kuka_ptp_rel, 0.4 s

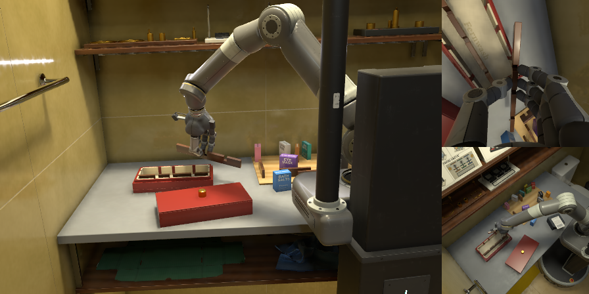R joints -50 34 -7 92 -36 49 80, 586 401 132, 40 -6 -91, 78 -51 38, 5, tips 0 -16 175, 30 12 178, 0 12 178, -30 12 178. Torso joints 720. Camera -865 492 606, 95 -11 -31, -13 -99 -4

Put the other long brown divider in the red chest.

PTP_REL {A1 5.30, A2 11.48, A3 8.27, A4 -21.72, A5 2.73, A6 17.13, A7 -25.93}
GRIP(0.0)
